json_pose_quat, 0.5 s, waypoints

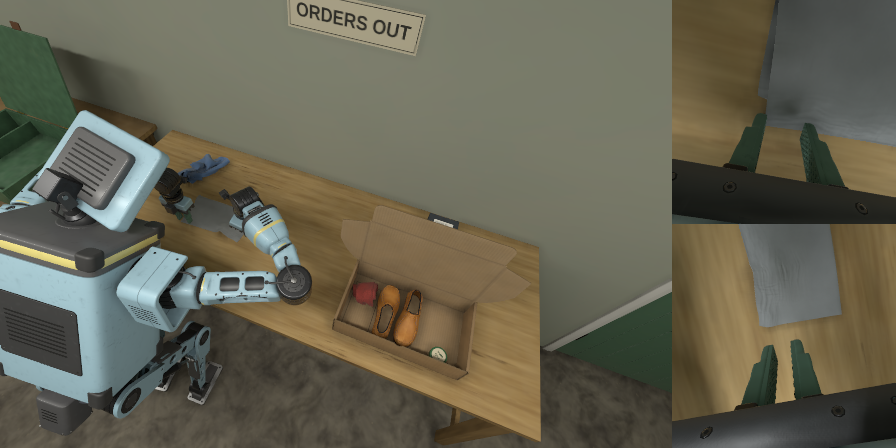R 416 -281 113, 20 29 -94, 98 -10 18, 16. L 429 -9 24, 0 0 -100, -10 -100 0, 36. Base. Camera -200 -740 1071, 60 11 -79, 26 -96 6
{"right": {"position": [0.416, -0.281, 0.113], "rotation": [0.040, -0.721, -0.669, -0.175], "gripper": 0.016}, "left": {"position": [0.429, -0.009, 0.024], "rotation": [0.001, -0.999, 0.048, 0.002], "gripper": 0.036}, "base": [0.000, 0.000, 0.000]}

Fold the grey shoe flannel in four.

{"left": {"position": [0.430, -0.010, 0.014]}}
